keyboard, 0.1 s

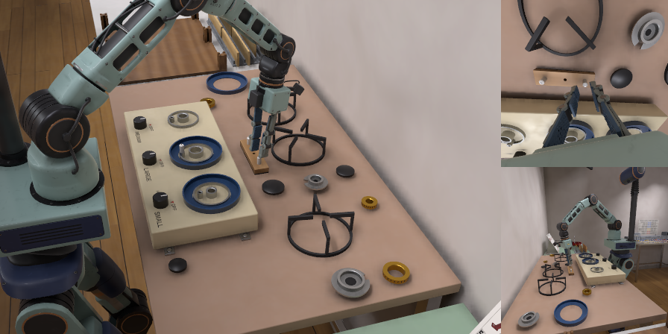R 29 895 1330, -14 98 -10, 59 0 -81, 28. Base. Camera 966, 0 59 81, 100 0 0

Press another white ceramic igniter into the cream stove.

-
